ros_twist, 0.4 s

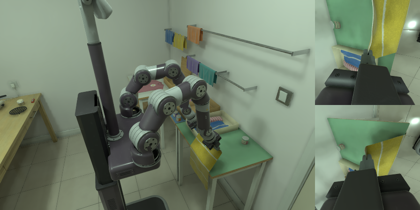R 502 -85 133, 51 12 -86, -83 -19 -52, 2. L 500 89 129, 50 -12 -86, -84 18 -51, 2. Base. Camera -32 -777 927, 23 83 -50, 95 -30 -6

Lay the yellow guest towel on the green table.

right_twist: {linear: {x: 0.121, y: -0.001, z: -0.082}, angular: {x: -0.04, y: 0.17, z: -0.04}}
right_gripper: {position: 0.003}
left_twist: {linear: {x: 0.122, y: -0.003, z: -0.084}, angular: {x: 0.04, y: 0.17, z: 0.05}}
left_gripper: {position: 0.003}
cmd_vel: {linear: {x: 0.000, y: 0.000}, angular: {z: 0.000}}
